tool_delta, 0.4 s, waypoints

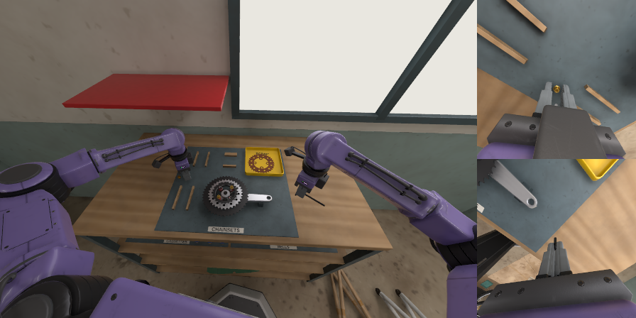R 218 475 301, 0 100 0, 64 0 77, 4. L -235 569 449, 0 100 0, 42 0 -91, 21. Base. Head 13 46. Camera 599, 0 72 70, 100 0 0

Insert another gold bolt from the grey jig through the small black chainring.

R500500500500500500496 L500501501500500500479 B500500500 E500500
